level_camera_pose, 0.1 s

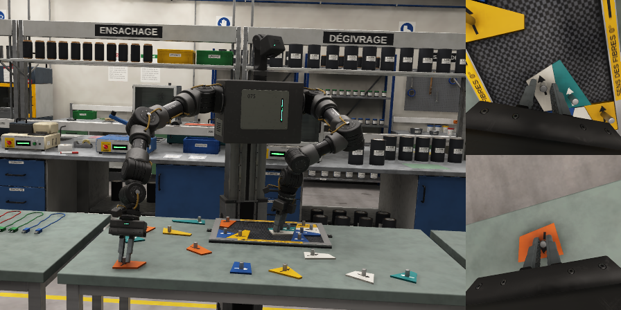R -323 555 1534, -3 91 -41, -100 0 9, 12. L 199 548 1928, -18 98 11, 55 0 83, 29. Base. Camera 581, 0 14 99, 100 -4 0
R419639634497591459400500509012 L550637732482598511555500583029 B500500500

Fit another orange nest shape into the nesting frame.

R419630634497591459400500509000 L550631732482598511555500583029
